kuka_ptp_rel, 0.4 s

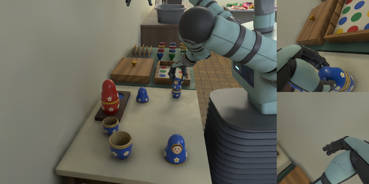R joints 137 78 -79 94 -119 110 -168, 534 -226 404, 0 0 -100, 100 0 0, 81, tips 13 -10 103, 18 89 104, 3 90 105. L joints 127 31 -96 127 76 -67 113, 362 -97 88, 0 0 -100, -71 70 0, 26, tips 13 -20 104, 20 -58 105, 5 -58 105. Torso joints 152. Base. Camera 531 755 508, 1 -87 -49, -100 -1 -1

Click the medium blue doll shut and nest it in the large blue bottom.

L: PTP_REL {A1 -2.19, A2 -1.24, A3 -1.14, A4 -0.07, A5 -3.62, A6 -0.92, A7 1.99}
L: GRIP(10.8)
